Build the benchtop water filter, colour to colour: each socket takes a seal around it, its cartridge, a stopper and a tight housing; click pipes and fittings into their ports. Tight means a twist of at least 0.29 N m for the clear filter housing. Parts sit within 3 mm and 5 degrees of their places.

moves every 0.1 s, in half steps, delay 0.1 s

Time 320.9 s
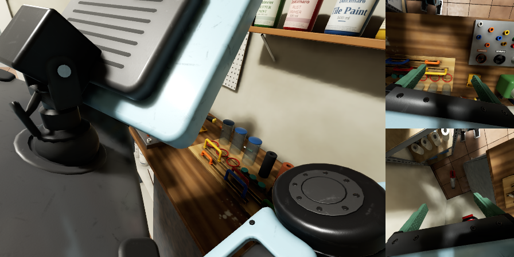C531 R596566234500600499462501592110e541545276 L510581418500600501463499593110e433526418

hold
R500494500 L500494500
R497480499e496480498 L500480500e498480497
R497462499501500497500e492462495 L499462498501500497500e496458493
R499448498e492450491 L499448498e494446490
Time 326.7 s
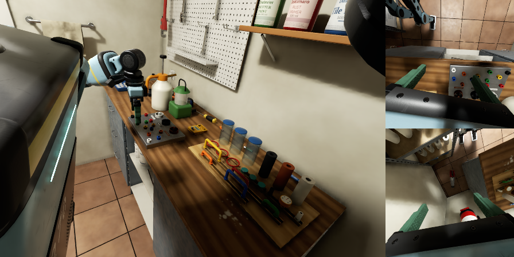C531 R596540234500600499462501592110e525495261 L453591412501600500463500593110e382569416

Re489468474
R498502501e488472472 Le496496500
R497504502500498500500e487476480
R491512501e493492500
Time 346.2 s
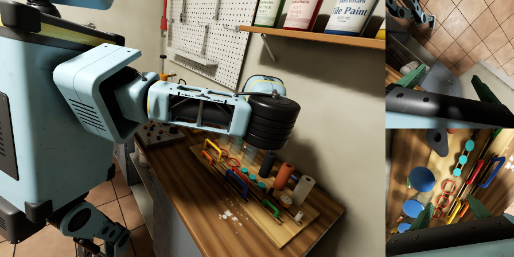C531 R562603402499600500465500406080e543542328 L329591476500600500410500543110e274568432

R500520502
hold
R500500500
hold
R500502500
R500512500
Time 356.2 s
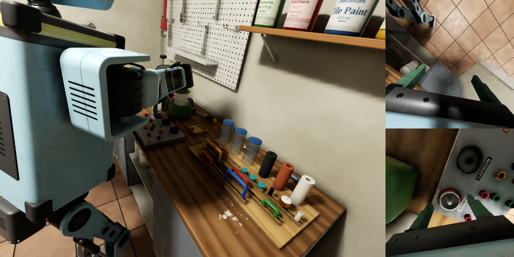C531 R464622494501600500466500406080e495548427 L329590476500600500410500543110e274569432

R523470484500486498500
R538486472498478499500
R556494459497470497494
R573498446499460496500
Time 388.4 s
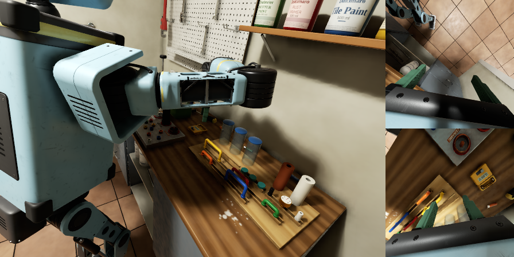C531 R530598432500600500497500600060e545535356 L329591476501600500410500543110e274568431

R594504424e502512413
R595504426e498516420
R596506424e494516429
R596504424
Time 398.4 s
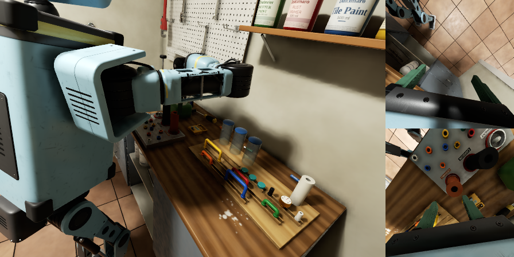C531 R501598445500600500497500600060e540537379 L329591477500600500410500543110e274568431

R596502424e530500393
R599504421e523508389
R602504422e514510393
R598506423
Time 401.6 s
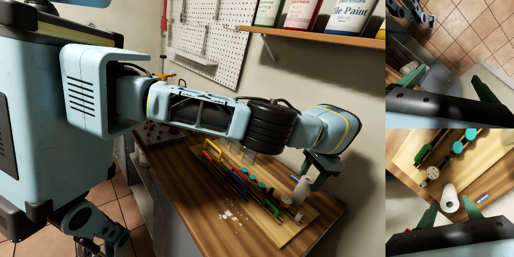C531 R613615358500600499497501600060e543545328 L329591477500600500410500543110e274568431

R499520502
R500506500500500500467
hold
hold
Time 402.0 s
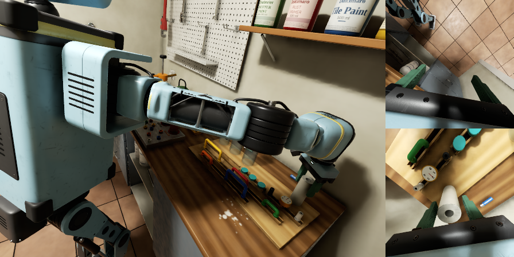C531 R613618358500600499497501600045e543546329 L329591477500600500410500543110e274568431

hold
R500496500
R500482500
R498468500
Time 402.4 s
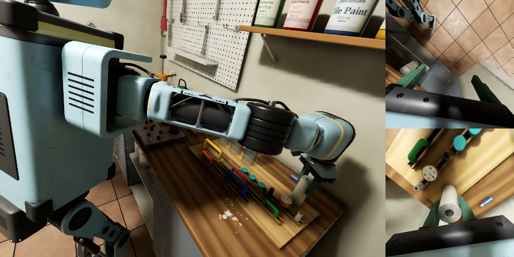C531 R613616358500600499497501600041e543546328 L329591477500600500410500543110e274568431

R491460506
R480458518
R462460537
R442464554
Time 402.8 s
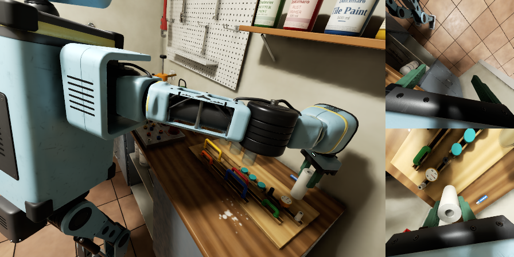C531 R609608362501600499497501600041e542544323 L329591476500600500410500543110e274568431

R425466569
R415468578
R410472583
R408478583
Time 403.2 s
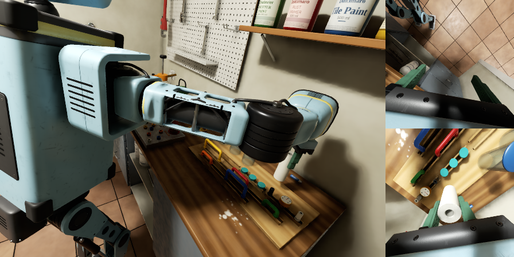C531 R593601376501600499497501600041e540542319 L329591476500600500410500543110e274568431

R408480585
R408480585
R408480585
R410480585
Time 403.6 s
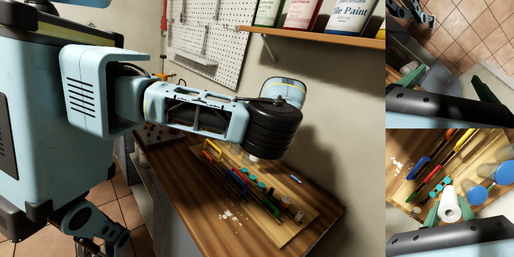C531 R573597395501600499497501600041e542542325 L329591476500600500410500543110e274568431

R410482583500500502500e514492554
R408480583
R410478585
R408482583
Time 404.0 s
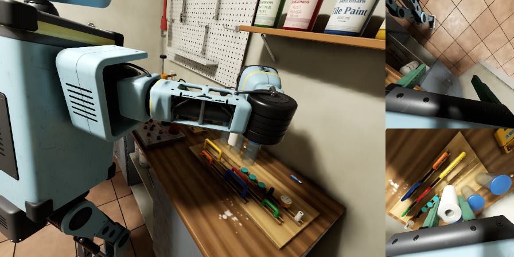C531 R552592414501600500497500600041e545541339 L329591476500600500410500543110e274567431

R408480583
R408480583e500488591
R410480583e493484595
R410480583e486486599
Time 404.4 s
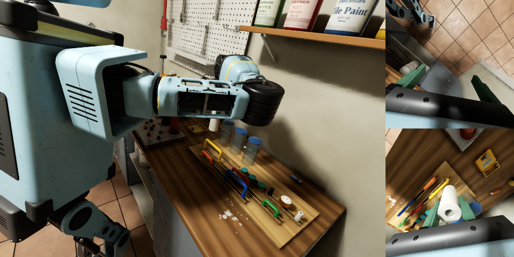C531 R532588432501600499497501600041e545539359 L329591476500600500410500543110e274568431

R410478585
R410482583
R408478585
R410480583
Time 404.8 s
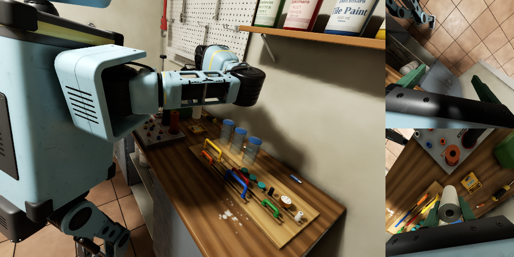C531 R512583451501600499497501600041e539536383 L329591477500600500410500543110e274567431

R410482583
R410480583e437480594
R408480583e428478591
R410486583
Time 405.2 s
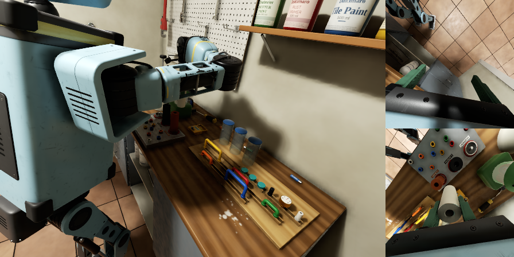C531 R489578472501600499497501600041e524533404 L329591477500600500410500543110e274568431

R411506581
R417530577
R430564565
R444590554
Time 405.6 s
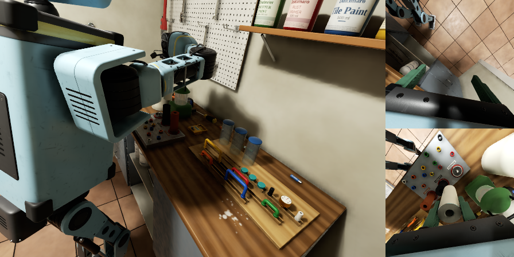C531 R470585488501600499497501600041e506535420 L329591477500600500410500543110e274568431

R460596539500500502500
R476584527
R489564513
R497546503
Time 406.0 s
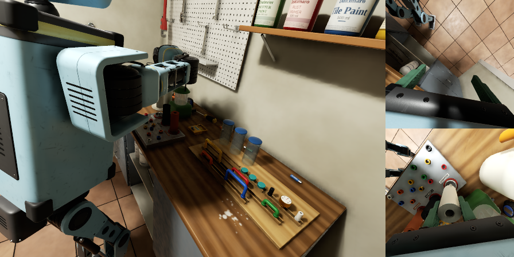C531 R464601494500600499497501600041e497545425 L329591477500600500410500543110e274568431

R502524500
hold
hold
R500500500
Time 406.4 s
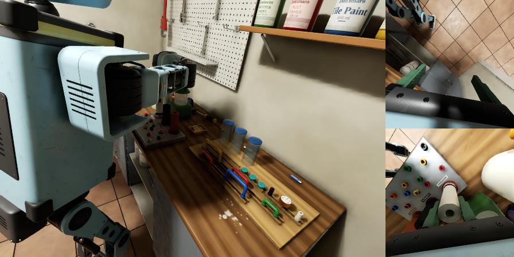C531 R463606495500600499497501600041e497546425 L329591477500600500410500543110e274568431

hold
R500504500
R500506500
R500508500
R500510500
R500512500
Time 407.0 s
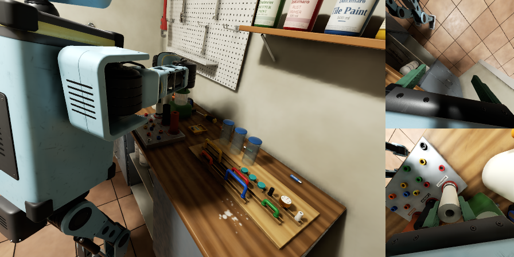C531 R464607495500600499497501600041e497547425 L329591477500600500410500543110e274568431

R500512500
R500512498
R500510498
R500510500
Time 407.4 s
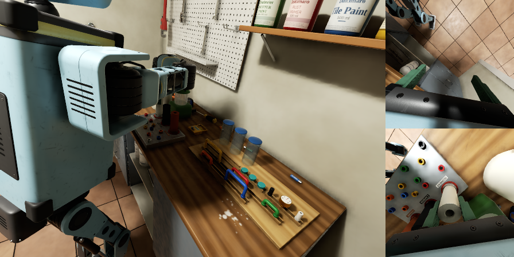C531 R463610494500600500497500600041e497549425 L329591477500600500410500543110e274568431

R500512500
R500512500
R500510500
R500510500
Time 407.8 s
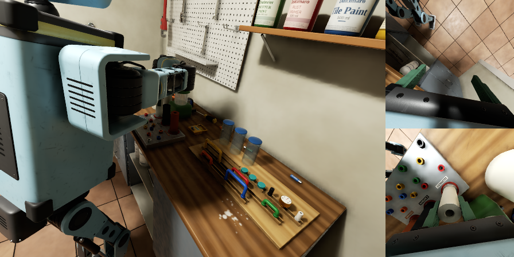C531 R464612494500600499497501600041e496550425 L329591477500600500410500543110e274568431

R500510500
R500510500
R500512500
R500516500
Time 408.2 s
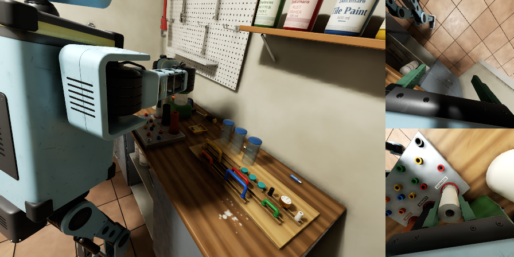C531 R463614494500600500497500600041e496551425 L329590476500600500410500543110e274568431

R500500500
hold
hold
hold
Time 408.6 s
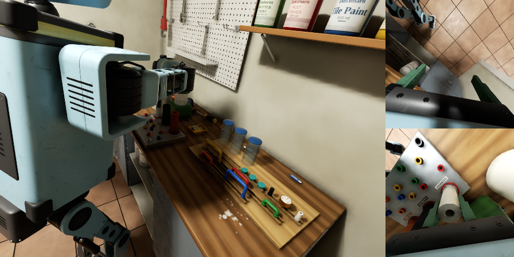C531 R463614494500600499497501600041e496551425 L329591477500600500410500543110e274568431

hold
hold
R500500500500500500519
hold
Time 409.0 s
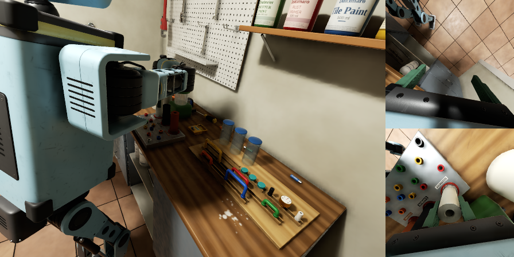C531 R463614494500600499497501600051e496551425 L329591477500600500410500543110e274568431

hold
hold
R500494500
R500478500
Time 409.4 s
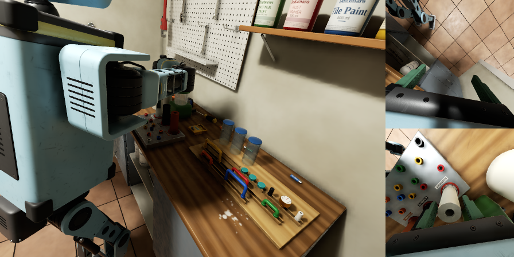C531 R463613494500600499497501600060e496550425 L329591477500600500410500543110e274568431

R500458500
R500440500
R505438497
R512452489500504500500
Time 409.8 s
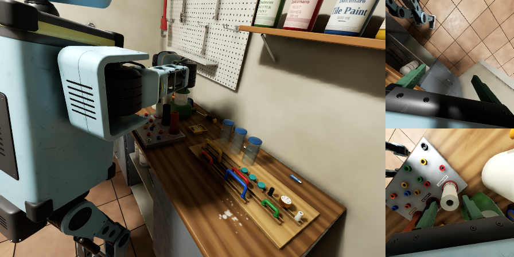C531 R464602494500600500497500600060e498544425 L329591477500600500410500543110e274568431

R521472478500506500500
R534482464500508500500
R549488448500514500500
R569494431500518500500
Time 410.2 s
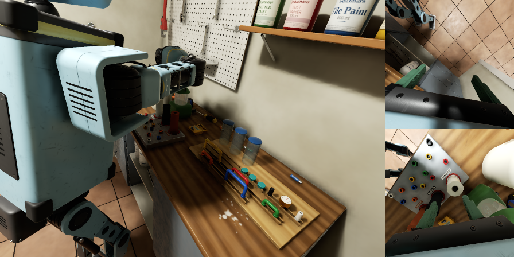C531 R471597486501600500504500600060e509542418 L329591477501600500410500543110e274568431

R582500417498522500488
R587502412498524500500
R587502412500522500500
R587502412500522500500
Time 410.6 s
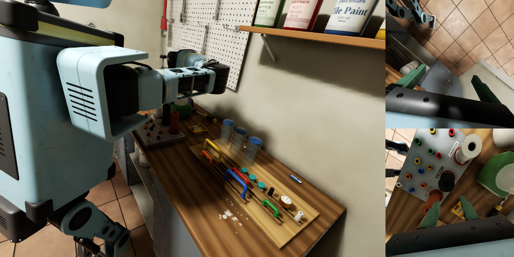C531 R490597467501600500521500598048e529542400 L329591477501600500410500543110e274568431

R587502412498524500500
R586502410498524500500
R586504410500522500500e547496393
R587504412500522500500e536494392
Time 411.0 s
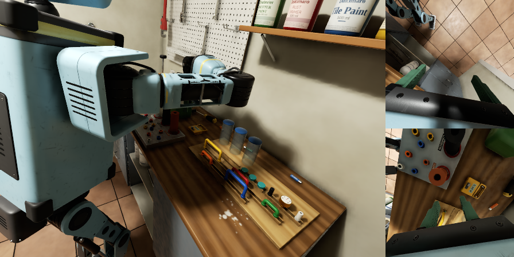C531 R509598448500600500538499592048e541542377 L329591477501600500410500543110e274568431

R587502412498524500500
R587500412498524500500
R585504412498522500500
R587502412500522500500
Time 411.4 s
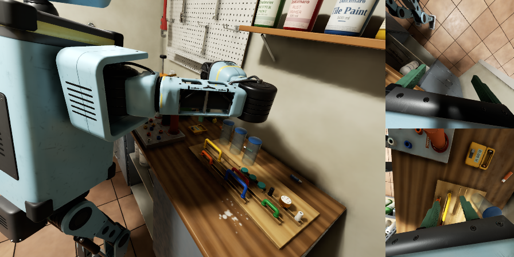C531 R529598428500600500554500584048e546542352 L329591476500600500410500543110e274568431

R587502412500524500500
R587502412500524500500
R587502412500522498500
R587502412500522498500
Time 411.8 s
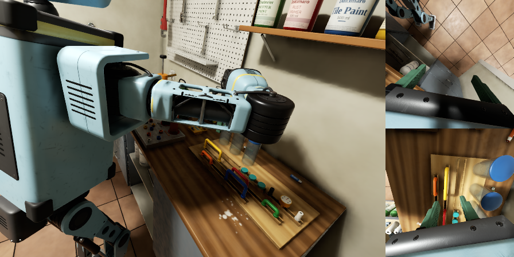C531 R551598406500600500570500572048e544543331 L329591476501600500410500543110e274568431

R587500412500524500500
R587502412498524500500
R582506415498522500500
R575516423500520500500
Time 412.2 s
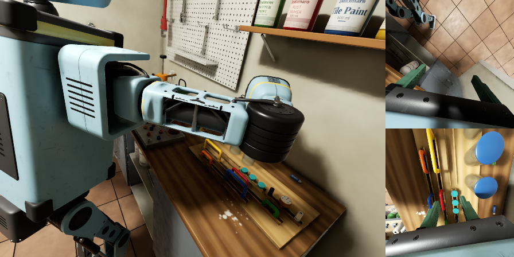C531 R567599389499600500580501560048e539542317 L329591476501600500410500543110e274568431

R561530439500516498500
R538542461500510498500
R518556483
R507576496
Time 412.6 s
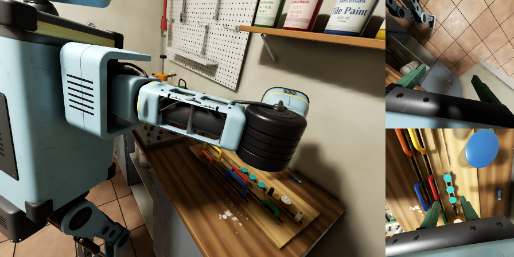C531 R577608379500600500585500553048e538542313 L329591476500600500410500543110e274568431

R500582502
R498564500
R500538500
R500516500
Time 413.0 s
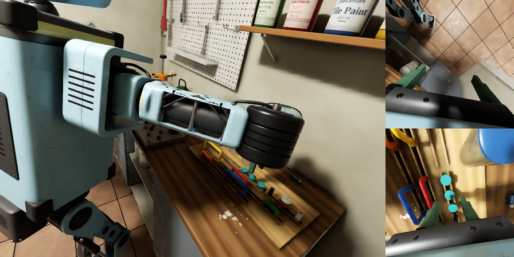C531 R577622379500600500585500553048e539543316 L329591477500600500410500543110e274568431

hold
R500500500
hold
R500506500500500500494
R500522500
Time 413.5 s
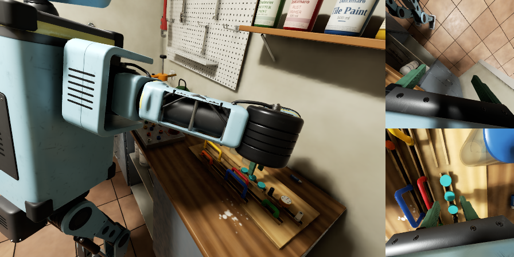C531 R577623379500600500585500553048e539543316 L329591477500600500410500543110e274567431

R500534500
R500540500
R500534500
R500518500
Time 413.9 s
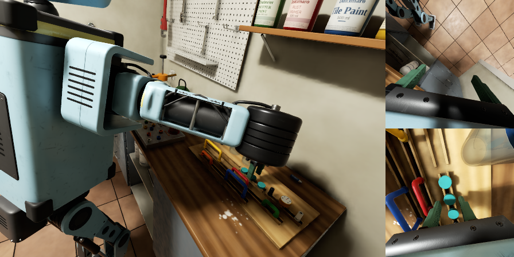C531 R577631379500600500585500553042e540545318 L329591477500600500410500543110e274568431

R500504500500502500473
hold
R500498500500500500500
hold
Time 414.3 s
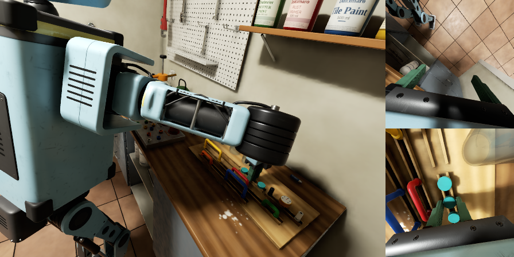C531 R577632379500600500585500552028e540545319 L329591476500600500410500543110e274567431

R500494500
R500480500
R498462500
R497450503
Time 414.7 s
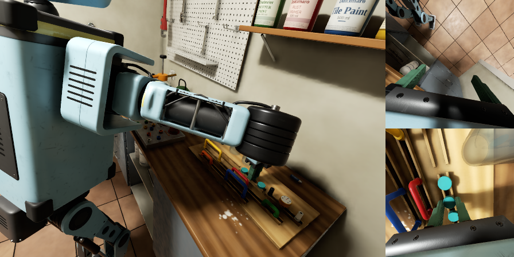C531 R577627379500600500585500553028e540544317 L329591477500600500410500543110e274568431

R492450508
R482460517
R469472531
R456478546
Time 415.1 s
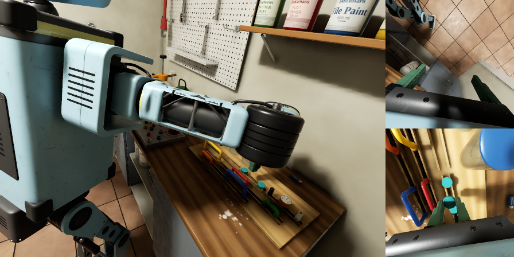C531 R573619382500600500585500552028e539543316 L329591476500600500410500543110e274567431

R442476562
R428476574
R420474582
R418474585
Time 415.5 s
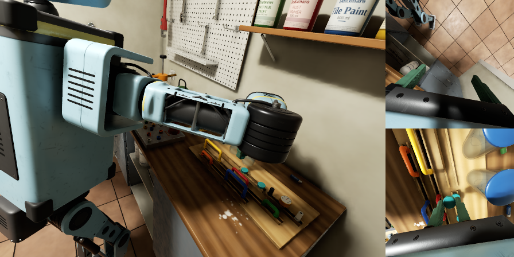C531 R560614397500600500585500553028e542544324 L329591476500600500410500543110e274567431

R418474585
R420474582e515504575
R418474583e513500581
R418474585e508502589
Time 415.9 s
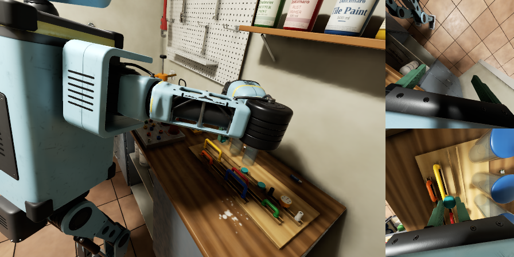C531 R542607415501600500585500553028e545546341 L329591476500600500410500543110e274567431

R418476585e502504597
R418474585500500502500e496500598
R418474583
R420474582
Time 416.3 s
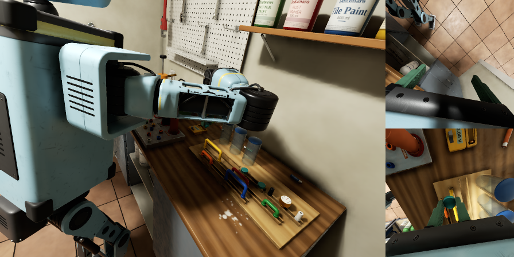C531 R523602434500600500585500553028e545546362 L329591477500600500410500543110e274567431

R418474585
R418476585
R418478585
R417486585
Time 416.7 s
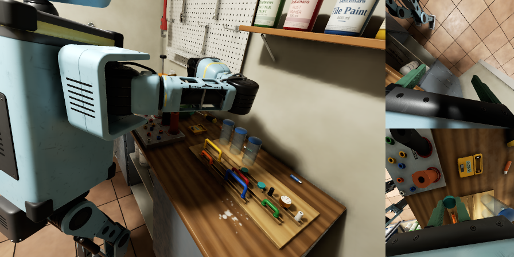C531 R505596453500600500585500553028e537545386 L329591477500600500410500543110e274567431

R417494585e442492597
R417500585e435492593
R418504585
R418506585
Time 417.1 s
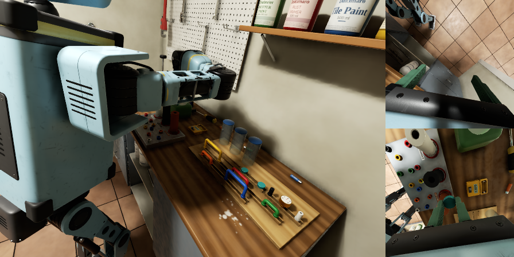C531 R486595472500600499585500553028e522544407 L329591477500600500410500543110e274568431

R418506585
R423506579
R435506568
R455504549
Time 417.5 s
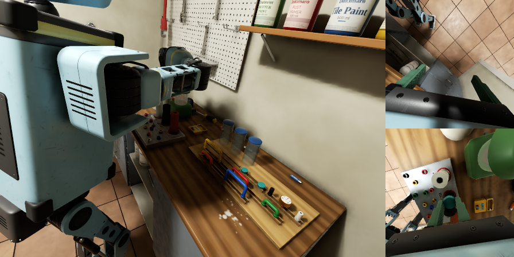C531 R469596490500600499585500553028e502544422 L329591477500600500410500543110e274568431

R476502527
R492502510
R499500502
hold
